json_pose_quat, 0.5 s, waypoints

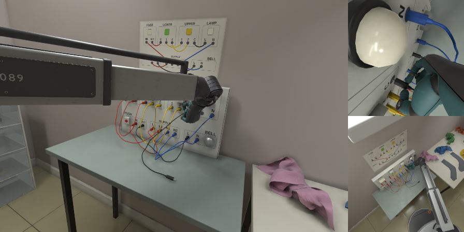R 811 24 990, 17 97 -18, 18 -21 -96, 0, tips 17 32 105, 20 60 103, 7 33 71, -7 29 65, -18 30 58. Base. Camera 239 -446 1191, 70 65 -29, 70 -71 8
{"arm": {"position": [0.811, 0.024, 0.990], "rotation": [0.628, -0.769, -0.016, -0.121], "gripper": 0.000, "thumb": [0.017, 0.032, 0.105], "index": [0.020, 0.060, 0.103], "middle": [0.007, 0.033, 0.071], "ring": [-0.007, 0.029, 0.065], "little": [-0.018, 0.030, 0.058]}, "base": [0.000, 0.000, 0.000]}

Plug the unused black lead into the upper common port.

{"arm": {"position": [0.801, 0.023, 0.989], "thumb": [0.018, 0.039, 0.103], "index": [0.019, 0.062, 0.104], "middle": [0.006, 0.037, 0.087], "ring": [-0.009, 0.032, 0.078], "little": [-0.018, 0.032, 0.071]}}
